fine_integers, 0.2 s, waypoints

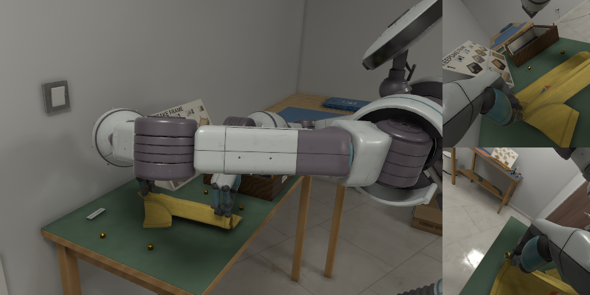R 508 231 83, 0 0 -100, -17 98 1, 0, tips 21 49 153, 30 61 154, 8 63 155. L 796 288 82, 1 0 -100, -18 98 0, 0, tips 21 -44 154, 30 -63 155, 4 -62 154. Base. Camera -72 1013 637, 58 -74 -34, -78 -62 3
50818,23103,8277,2739,-31258,-74,0,2096,4942,15305,3001,6060,15427,814,6307,15497,79593,28849,8222,-2842,31209,43,0,2148,-4443,15440,2971,-6328,15509,416,-6230,15448,0,0,0

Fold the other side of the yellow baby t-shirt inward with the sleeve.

50967,22220,9369,2739,-31247,-67,0,2783,9278,13003,2776,3080,13867,695,4716,14604,79757,27884,9238,-2833,31213,36,0,2765,-9382,12972,2791,-3042,13853,705,-4705,14578,-1,-1,1
